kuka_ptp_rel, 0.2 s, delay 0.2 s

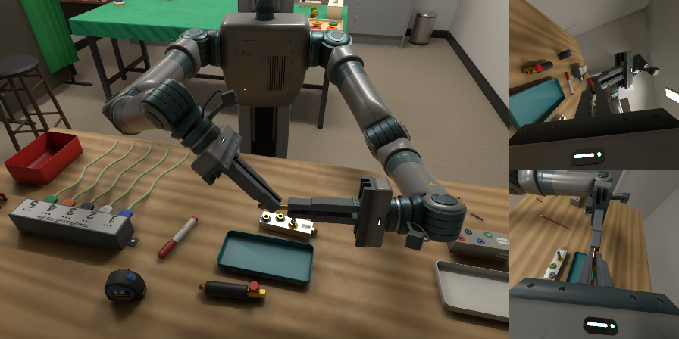R joints 85 18 -56 68 -86 76 -40, 781 31 994, 20 71 -68, 98 -12 16, 9. L joints 73 16 -30 38 -58 92 5, 786 72 986, -11 -99 -6, -17 -4 98, 9. Torso joints 529. Camera 1223 17 1435, -77 -4 -63, -4 100 0

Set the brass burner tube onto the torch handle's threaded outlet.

R: PTP_REL {A1 0.05, A2 -0.05, A3 -0.02, A4 -0.10, A5 0.02, A6 0.07, A7 -0.02}
R: GRIP(33.1)
L: GRIP(0.0)
